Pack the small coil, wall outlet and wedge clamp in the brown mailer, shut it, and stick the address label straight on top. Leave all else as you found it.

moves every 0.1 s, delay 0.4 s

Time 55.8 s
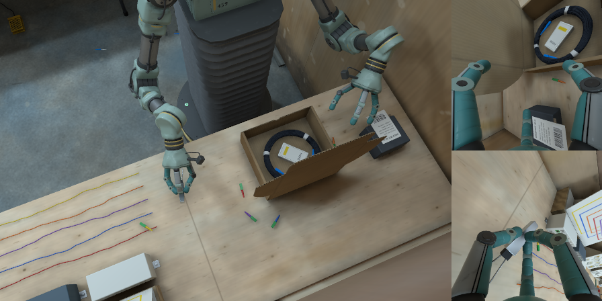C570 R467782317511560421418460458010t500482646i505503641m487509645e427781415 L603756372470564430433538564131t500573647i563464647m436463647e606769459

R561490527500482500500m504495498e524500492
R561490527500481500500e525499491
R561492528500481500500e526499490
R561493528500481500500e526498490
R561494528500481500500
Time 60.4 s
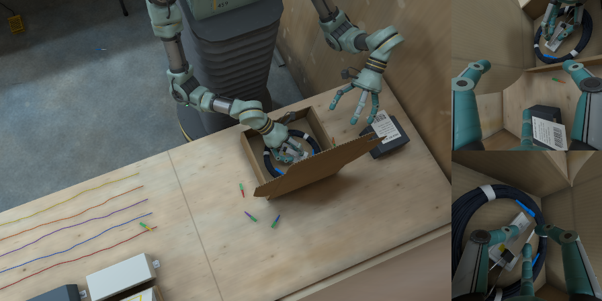C570 R564797354571560462486460409033t500475645i521512646m478513646e464782411 L603756372470564430433538564131t500573647i563464647m436463647e606769459

R498498500t500496502i507504503m495503502 L499498500t500499500i498501500m502501500
R495487502t500492503m491505503e497498494 L501494497500503499500t500497500i495503501m504502501
R491474503t500489504i513507505m487506504 L503489495500505498500t500498500i498501500m502501500
R485460503499497501500t500492502m493504502 L505486492500507497500i497501500m502501500
R480452499498493502500t500496500i505503500 L506484492500507497500t500495501i493504501m507504501
R473450490498490503500t500498499i504503500m498501500 L507483490500508497500t500497499i498501499m503501499
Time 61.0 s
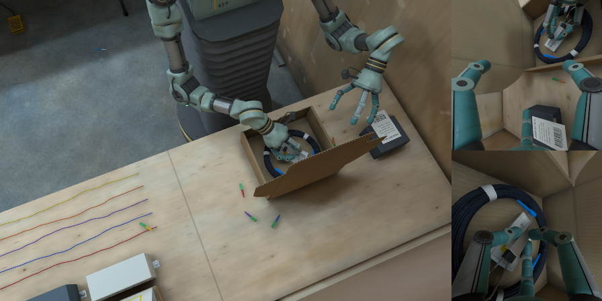C570 R564798354570561463486461409021t500480645i514508644m484510645e464782411 L603756372470564430433538564129t500572647i562464647m437464647e606768459

R468451481498488503500 L508481489500509497500t500497499i497502499m502501499
R463454473498489503500t500496500i505503500m496502500 L508480488500510496500t500498499m501501499
R460456469498490503500t500497500i503502500 L509479488499510496500t500497500i497502500m503502500e509475479
R459459468498491503500t500495500i505503500m495503500 L508479488499511496500t500497500e507475478
R459460468499491502500t500497500i503501500m498502500 L508479488500510496500t500496500i496502500m504502500e506474478
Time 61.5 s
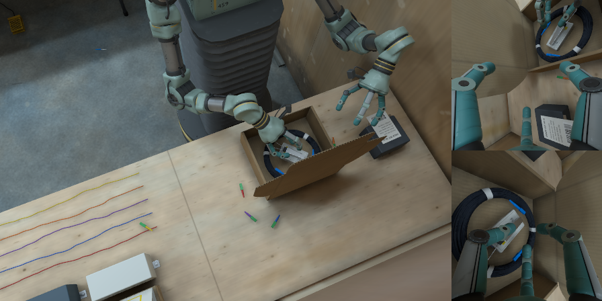C570 R558783354571561466492459409043t500470647i525514647m474515647e460779403 L605751368465565433441540570116t500567647i556468647m443467648e611762455

R459461468499491502500t500494500i505503500m495503500 L508479488500510496500t500496500m504502500e507472478
R459460468499491502500t500497500i503501500m497501500 L509479488500510496500i496502500m504502500e506471479
R460459468498490503500t500494500i505503500m494503500 L509480488500510496500t500497500i497502500m504502500e505471479
R461457469498490503500t500497500i503502500m497501500 L509480489500510496500t500497500i495503500m504502500e503470479
R464455469498488504500t500493500i506504500m494504500 L509480489500510496500t500497500m504502500
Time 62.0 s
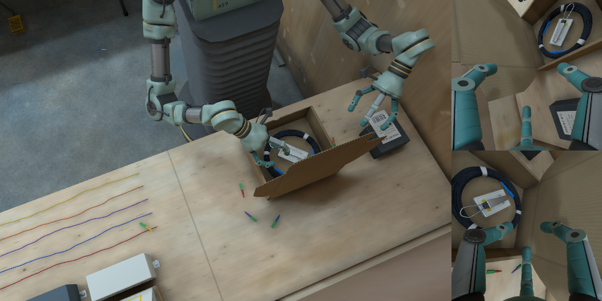C570 R540763340573564476509456411055t500464647i531518647m469518647e443761383 L610743362459568439456544578108t500563646i553470647m446469647e617749446

R468454468497487504500t500497500i503502500m497502500 L509480489500510496500t500497500i496502500m504503500
R476452466497484505500t500493500i507504500m493504500 L507481489500509497500t500497500
R485453466497483505500t500497500i503502500m497502500 L506484491499508497500t500496500i497502500m504502500
R495459469497483505500t500494500i506503500m495503500 L506485492499507498500t500496500
R502468475497486504500 L506487494499506497500t500496500m502501500
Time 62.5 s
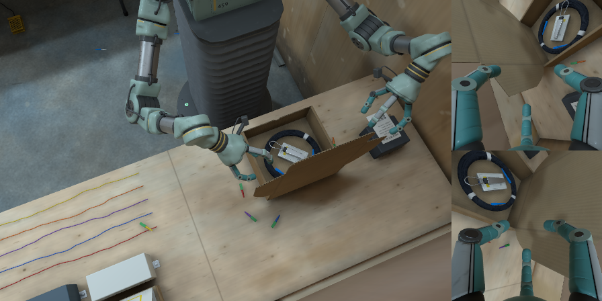C570 R524748328573566484523455414067t500458647i536521647m464520647e435747374 L614735357454570445469545584098t500558646i548472646m451472647e619739439

R504481486498491503500 L504490496500504498500t500496500
Ri501501500 Li495503500m505503500
R500497500499499501500 Lt500499500i499500500m500501500
Lm499500500
R499498501 Li502499500m498499500
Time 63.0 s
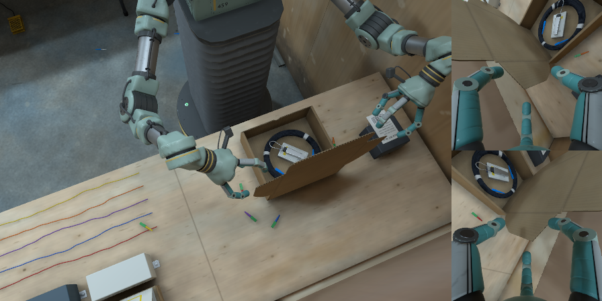C570 R518729313570571500547453425084t500450647i543525647m457525647e442722362 L617729352450572451483547587087t500553646i544474646m456474647e619726432

hold
hold
R500498502
hold
hold
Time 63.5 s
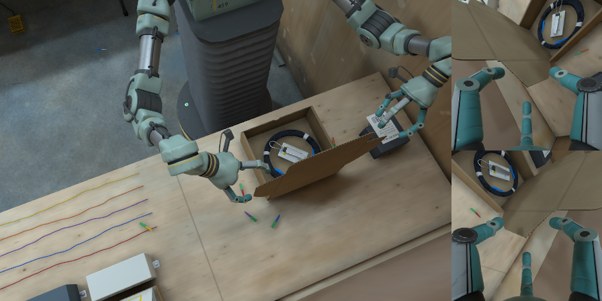C570 R519728312569572500549453426085t500449647i544525647m457525647e443721362 L617728352450572452484547587085t500551646i543475646m456475647e619725432

hold
R508508506e510509501 L490507498
R517517509500501500500e514517503 L481516493
R525525513500504500500e516525505 L472525490500497500500
R525526512500508500500 L472526491500493500500
R521522512500514500500 L476522494500486500500
R516516511500518500500 L481515497500482500500e483532502
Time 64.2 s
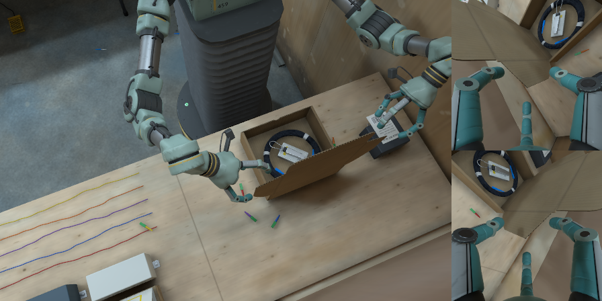C570 R521730313569572500549453426085t500449647i544526647m457525647e444724362 L615730351450572452484547587085t500551646i544475646m456475647e617728431

R513510511500518499500 L484510499500481501500e483528502
R510508510500517499500 L486508500499483501500
R507505509500517499500 L488505501499483500500
R505502509500518500500 L490503503500482500500
R504500510500520500500m500500499 L490500505500480500500
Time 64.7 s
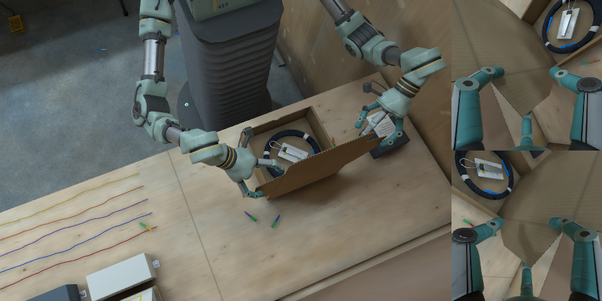C570 R530739317568573489536454419085t500449647i544526647m457525647e446732365 L606739348459573445470547583085t500551646i544475646m456475647e612739432

R504499511500521500500m500499499 L490499506500479501500
R505499512500522500500 L489499505500478500500e489513501
R505499511500523500500i500502500m501497500 L488499504500477500500i500498500m501503500e487511497
R506499511500523500500i501503500 L487499503500477500500e485509494
R507499512500522500500m502496500 L486499503500478500500m501504500e486507494
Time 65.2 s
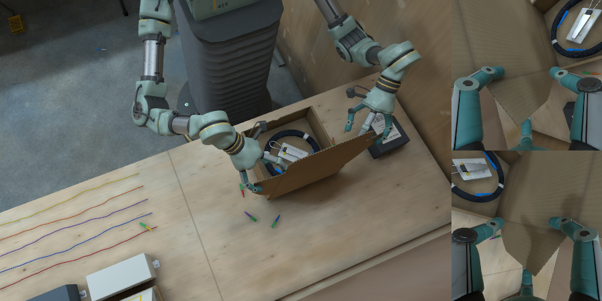C570 R532741320563572471513453412086t500449647i544524647m455527647e445737367 L602741348475572435448547572086t500551646i544476646m455473647e608748434

R510498520500516500500i501504500 L479499508500485500500i501497501m502505500e487506495
R512498529501507500500i502504500m502495500 L471499513500493500500i502497501e490506497
R515498535501495500500 L464498515500505500500i502497501e493505499
R517498536501485500500m505495500 L462498513500515501500i501499500m505505500e496503500
R520498531500479500500i502501500m507495500 L464497508500521501500i500501500e496501498
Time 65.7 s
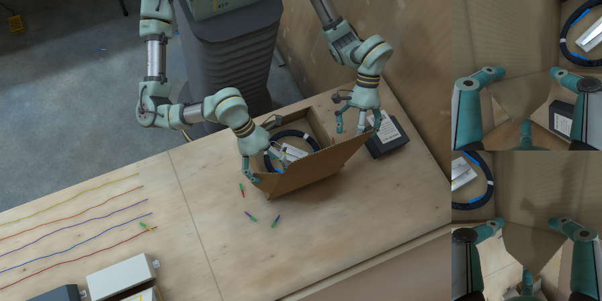C570 R535741324550572452484453413085t500449647i542524646m455528646e448738367 L597741349498572430428547551086t500551646i542476646m455472647e603753434

R522498526500478500500i501500500m509494500 L467498503501523501500m509506499e495499495
R520498518500479499500i500499500m511494500 L473498499500522500500m511506499
R514497511501483499500m505499500 L482497498500518501500m504501500
R499491502502488497500t500504499i495496500m507499500e497501500 L499490502500512503500t500496500i495503499m506501500
R484482495504493496500t500506499i492495499m509498500e486496498 L515482508500507506500t500493500i492505499m509503501
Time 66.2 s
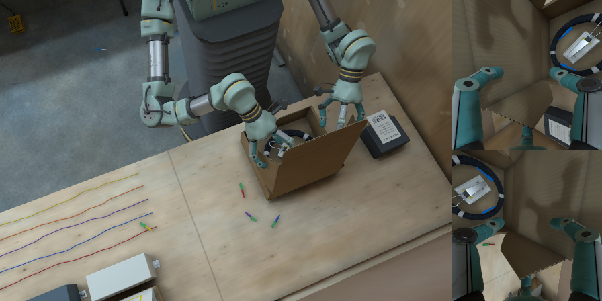C570 R542741337556572460497453412090t500449647i545527646m450526646e452739368 L582741354487572432436547561090t500551646i544474647m450473646e601755434

R469474487505496494500e474492497 L532474513499504508500i493504499
R461470482506497493500t500506500i493496500m510496500e468488497 L541470514499503509500t500494499i493504499m511504500
R457469477507497492500t500499501i502501501m505498500e467488498 L547469513499503510500t500502500i503498501m505501500
R457471473508497491500t500500501i500499501m502500500 L549471511499503511500t500499500i500500501m501500499
R458475468508498490500t500498500i503501500m502499500 L552475506499503512500t500502501i503498501m501501500e521478506
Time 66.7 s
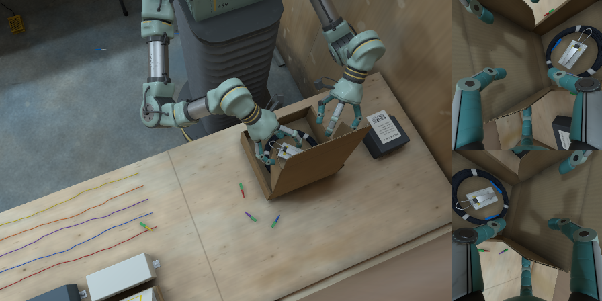C570 R541737338565571472510456411079t500454646i538523646m455525646e449738367 L583737355472571435445544571078t500545646i538478646m455475647e605751435

R461480463508498490500t500502500i500499500m503499500 L553480501499502513500t500498500i499500500m503502500e516478502
R468489458509498490500t500504499i495497499m505497499 L552488493500502514500t500497500i495503499m505503500e508479493
R476498455510497489500t500503500i498499500m503499500 L549498486500502514500t500497500i498501500m503501500e501480487
R488509458509497490500t500503500i496498500m503498500 L539508478499502514500t500497500i496502500m503502500
R499516462508498491500t500507499i492496499m508495499 L527516473499502512500t500493499i492505499m508505499
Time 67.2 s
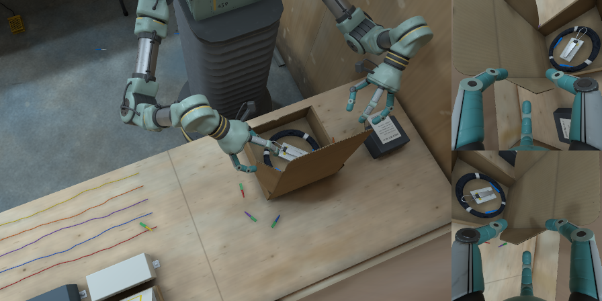C570 R523726326575564482508465407074t500455647i538522646m461523646e435733367 L604726358458564436442535573074t500544647i538478647m460477646e617742439

R508521470506499493500t500502500i498499500m502499500 L514521472499501510500t500499500i501500500m501501500
R513522476505499494500 L507523473500501507500t500499500i501500500m501500500
R516522481504500495500t500497501i504502501m497502501 L502523475500501506500t500503501m498498501
R516521484503500496500 L499522478500500504500i502499500
R511514490t500499500 L497515486499500503500t500501500
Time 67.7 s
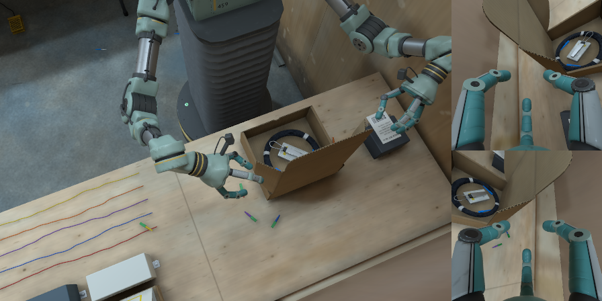C570 R519729308584554494508477403058t500462646i531518646m468519646e440732366 L620729349444554437438523575059t500538646i531482646m467481646e616734433

R505507496
hold
R499499503500500500500 L499498502
hold
hold
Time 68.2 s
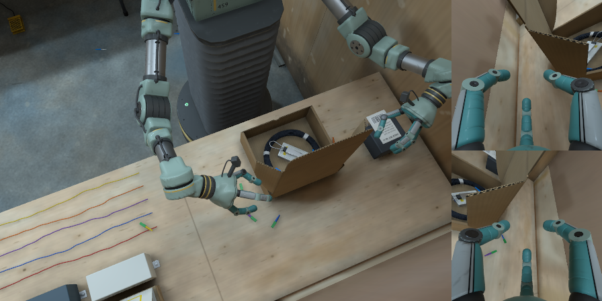C570 R524737301587550497507481402065t500460647i535520647m465520647e448733365 L620737340439550438438519576065t500540647i535480646m465480647e612731428

R505499511501496500500 L489499507501503501500
R510499521503492500500 L479499512503507502500
R516500529506486500500 L470500514505512504500
R518500529508484500500 L468500512506515505500
R520500526509483501500 L468501508507516505500
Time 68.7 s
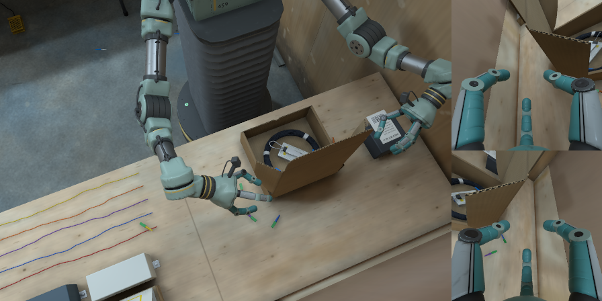C570 R524737302587550497507481402065t500460646i535520647m465520647e448733365 L620737340440549437438520576065t500540647i535480646m465480647e612731427

R521501524508485502500i499500500m501499500 L469502504507515505500i499500500m501501499
R522501522505490501500t500501500 L469501500504510503500t500499500
R523501520502495499500t500503500i497498500m503498500 L470501498501506503500t500497500i497502500m503502499
R519501519500497496500i495497499m504498499 L473500500497503503500i496502500m504502500
R514502517499497493500t500506499i491495498m509495498 L478502502495503504500t500494499i492505498m508505498e487515497
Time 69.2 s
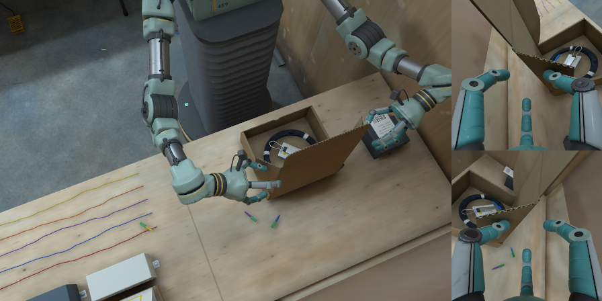C570 R532738313584550522530492405064t500460646i535520647m465520647e456729364 L607738344425550456454509588065t500540646i535480646m466480647e610729425

R509503516499497491500t500509498i486492496m513492496 L482502505493503505500t500491498i487507497m513508497e488517498
R507503514498496491500t500507499i491495498m510494498 L485504506492503504500i490506498m510506498
R505504514497496492500t500508499i491494498m508495498 L486504507492504504500t500491498i490507497m510506497
R504503514496495493500t500505499i496497499m504497499 L486503507492505503500m507505498
R503504515496495493500t500501500i502500501m498500501 L486504508492506502500t500491498i492506497m509506497
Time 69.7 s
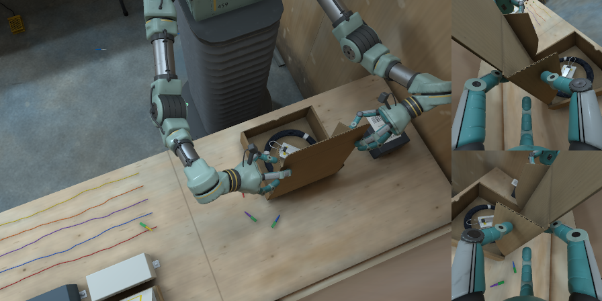C570 R540739321585544529536491407048t500467645i527516645m473516645e460733365 L596739344420545460460509591049t500534645i528483645m473484645e606734424

R501504515495494494500 L487504509492506501500t500494499i496504499m504504499
R500506517493494494500t500499501 L486505512491507499500t500497500i502501501m499502501
R498506520490492495500 L486507516490508497500i504500502
R495510526486491496500e498519509 L484510522488510493500i504500502
R492512530483489498500t500504500i497498500m503498500e496520511 L483513527486511489500t500500501i501502501m499502501e500522516
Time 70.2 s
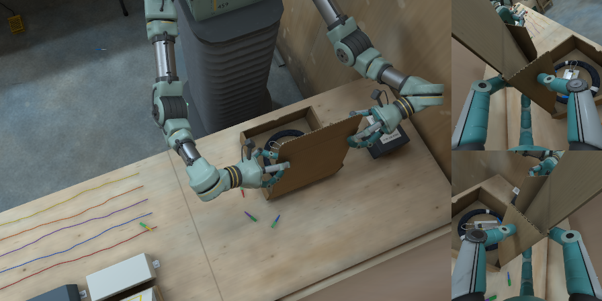C570 R541741326587537533541483410035t500471644i520512644m479513644e459738367 L592741347416538462466517592033t500528645i518487643m482487643e604739425

R491516533480488499500 L481517529485512486500e502523520
R491519533479488500500 L480520529485512485500e505523523
R493522532478488501500t500505499i497498499m503498499 L480523528486512484500i499501500m500501500
R493524530478490501500t500506499i497497499m503498499 L481525526486510484500i501501500m499501500
R492526528478493499500t500507499i496497499m504497499 L483527525484507485500e493529524
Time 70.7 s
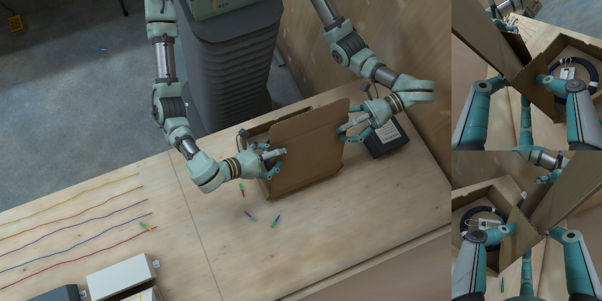C570 R540745335584539538551465421038t500471645i522513645m478513645e458745371 L587745355414539467481535592034t500526645i520487644m481487644e603747429

R490528526478496496500t500505499i498498500m503498500 L485528524481504487500t500501500i503500500m498501500e484536527
R490530524477499493500t500503499i500499500m500499500 L487530523479502489500i503500501m497500501e475541528
R491530522477500492500t500502500i502500501m498500501 L489530521478501490500e464542525
R492529518480500492500t500501500i503500501m496501501 L491528518480500491500t500496499i498502499m502503499e462536520
R494524513484500493500t500501500i504501501 L493524514484500493500t500492498i493505497m506505497
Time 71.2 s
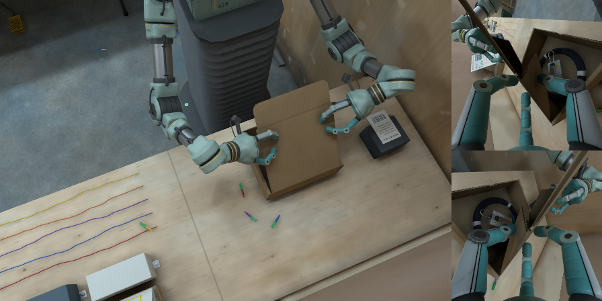C570 R536756349579552534561441447031t500473646i518512645m482512644e452759380 L580757367421552468506559581035t500528646i521487644m481487644e603761443

R496516508490500495500t500501500m496501501 L495515508490500496500t500491498i492506497m508506497
Rt500501500i503500501 L498508504t500490497i491506496m509507496
Rt500501500i502500501 Lt500492498i494505498m506506498
Rm498500501 Lt500495499i498503500m502504500
Lt500497500i502501502m499502501
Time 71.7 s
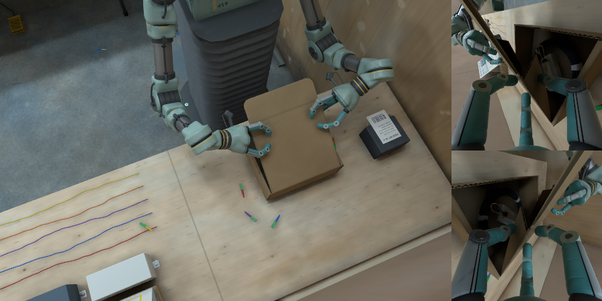C570 R533768356584550520554423466036t500472647i521513645m479513645e450774395 L576768374426550455514577562033t500527645i519487644m482487644e589775452

R499498500t500501499i501500500 Lt500499500i505500502m496501501
R490498496t500499499i503501500m497501500 Lt500499500i506500502m495501501
R478498492t500499500i504502500 Lt500499500i506500502m495501502
R463497489501502500500t500493500i509505500m491505500e474496497 Lt500499500i505500501m495501501
R453494492502502500500t500498500i505503500m496503500e466496499 Lt500499500m496501501
